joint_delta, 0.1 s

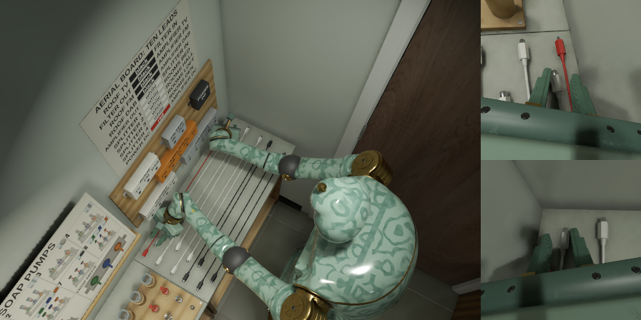R joints 57 -4 -3 47 -13 -103 112, 656 -332 35, 18 -69 -70, -96 -27 1, 28. L joints 60 -11 -16 39 -6 -106 124, 661 221 32, 25 66 -71, 94 -35 1, 29. Torso joints 271. Base. Camera 171 392 1593, 22 -36 -91, -87 -49 -2

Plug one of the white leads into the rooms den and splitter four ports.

R497501496489496512506500 L497497504489494500519500 B500500500
